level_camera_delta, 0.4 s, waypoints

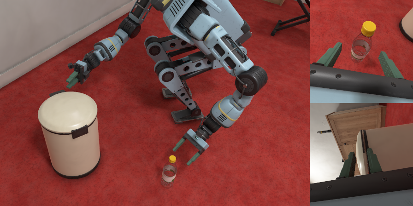R -336 887 1050, -37 2 -93, -8 100 5, 28. L 223 1053 780, -63 59 -51, -63 0 78, 86. Camera 1246, 6 68 73, 100 -9 0

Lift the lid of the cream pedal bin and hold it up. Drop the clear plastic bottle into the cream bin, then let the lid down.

R494511494502511488500 L500500500
